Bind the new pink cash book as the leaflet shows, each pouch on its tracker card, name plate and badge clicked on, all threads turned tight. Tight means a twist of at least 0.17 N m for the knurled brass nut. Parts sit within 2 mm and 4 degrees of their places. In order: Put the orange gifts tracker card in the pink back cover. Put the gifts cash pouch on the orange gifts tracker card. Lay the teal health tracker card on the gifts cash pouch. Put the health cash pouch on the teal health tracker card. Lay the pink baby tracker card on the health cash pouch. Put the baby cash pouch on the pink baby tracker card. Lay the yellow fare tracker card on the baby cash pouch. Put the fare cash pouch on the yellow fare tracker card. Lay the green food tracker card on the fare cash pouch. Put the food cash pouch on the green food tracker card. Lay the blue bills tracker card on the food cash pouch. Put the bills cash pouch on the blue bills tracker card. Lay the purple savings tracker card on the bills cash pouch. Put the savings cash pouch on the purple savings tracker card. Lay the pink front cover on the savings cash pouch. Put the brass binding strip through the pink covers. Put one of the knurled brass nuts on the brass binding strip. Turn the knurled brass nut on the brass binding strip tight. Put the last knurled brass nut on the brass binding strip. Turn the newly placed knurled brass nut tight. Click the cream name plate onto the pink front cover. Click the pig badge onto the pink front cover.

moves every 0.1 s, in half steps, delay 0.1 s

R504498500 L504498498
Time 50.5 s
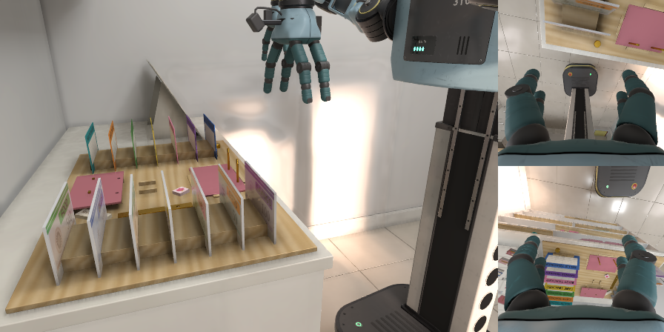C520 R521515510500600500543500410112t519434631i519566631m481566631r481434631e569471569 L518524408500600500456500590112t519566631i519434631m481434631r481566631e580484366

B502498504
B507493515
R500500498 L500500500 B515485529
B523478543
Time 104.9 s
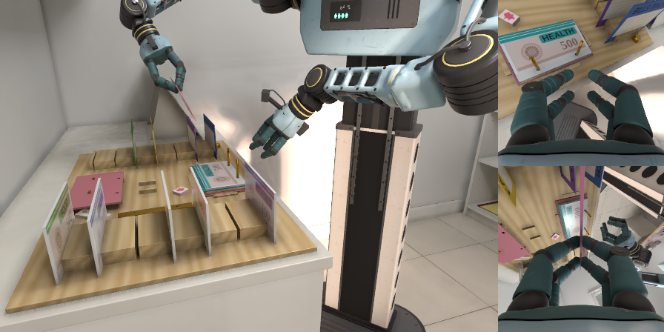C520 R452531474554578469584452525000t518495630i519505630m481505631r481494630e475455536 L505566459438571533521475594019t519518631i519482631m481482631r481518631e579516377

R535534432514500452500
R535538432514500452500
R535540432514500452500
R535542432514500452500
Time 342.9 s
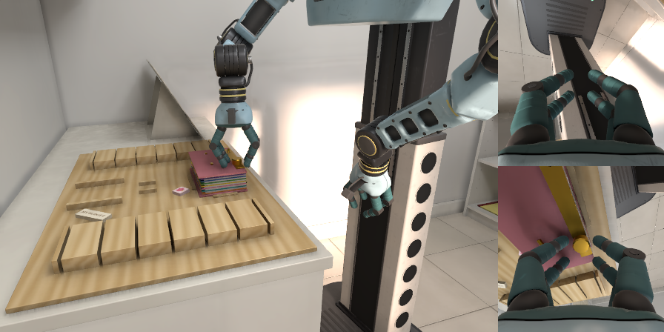C520 R489568441502600493600497496032t518476631i519524631m481526631r481474631e487509521 L567598438512588545438471573019t519518631i519482631m481482631r481518631e581504355

R512496498500428502500t500501500m500499500r500502500
R513498504500420500500
R511498504502426500500m500499500
R509498507500438500500
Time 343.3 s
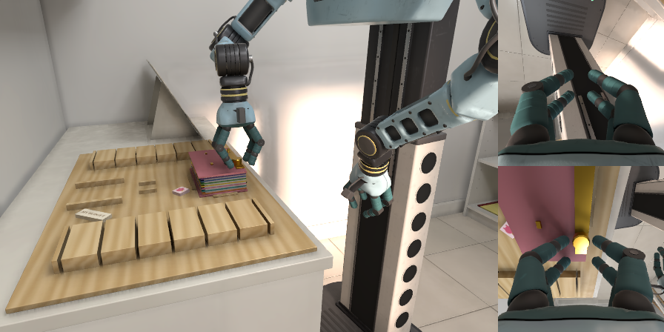C520 R491568440504600494593498536031t518476631i519524631m481525631r481475631e484507520 L567598438512588545438471573019t519518631i519482631m481482631r481518631e581504355

R509498505500456500500m500499500r500501500
R505496503m500499500
R502496502500490500500
R502496502
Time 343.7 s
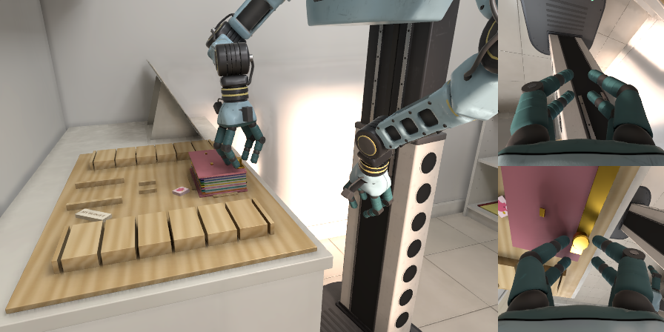C520 R492568441506600495581498558031t518477631i519524631m481524631r481476631e482505519 L567598438512588545438471573019t519518631i519482631m481482631r481518631e581504355

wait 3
R502500500
R502502500
hold
hold
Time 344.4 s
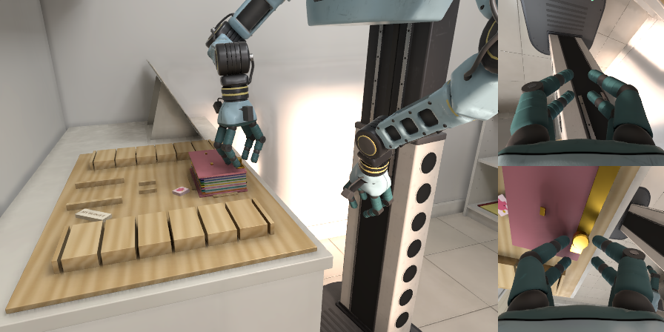C520 R492568441506600495581498558031t518477631i519524631m481524631r481476631e482505519 L567598438512588545438471573019t519518631i519482631m481482631r481518631e581504355

hold
Rt500505500i500496500m500495500r500505500
hold
Rt500505500i500496500m500495500r500505500
Ri500496500m500495500r500505500
